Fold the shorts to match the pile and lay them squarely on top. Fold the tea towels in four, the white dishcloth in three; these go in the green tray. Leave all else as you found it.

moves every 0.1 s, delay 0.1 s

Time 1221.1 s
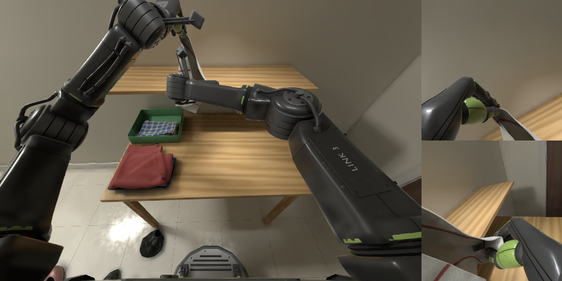C546 R499569398488557581599500514000t514541624i520551626m502547625r487547621l473549609e544542317 L477519397511564576500576435000t517458626i523448626m508451626r487453622l472451609e416550312 E500546

hold
hold
hold
hold
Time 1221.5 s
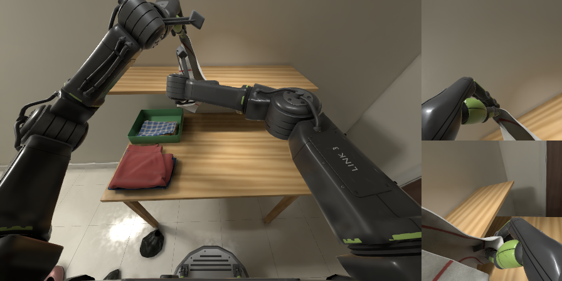C546 R499569398488557581599500514000t514541624i520551626m502547625r487547621l473549609e544542317 L477519397511564576500576435000t517458626i523448626m508451626r487453622l472451609e416550312 E500546

hold
hold
hold
hold
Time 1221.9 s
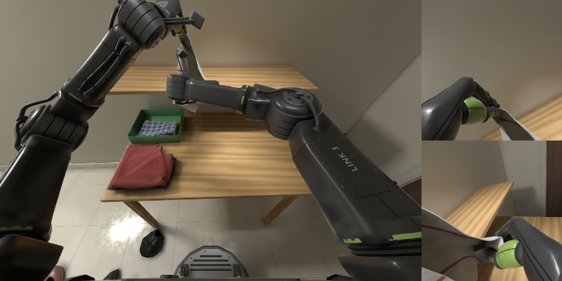C546 R499569398488557581599500514000t514541624i520551626m502547625r487547621l473549609e544542317 L477519397511564576500576435000t517458626i523448626m508451626r487453622l472451609e416550312 E500546

hold
hold
hold
hold
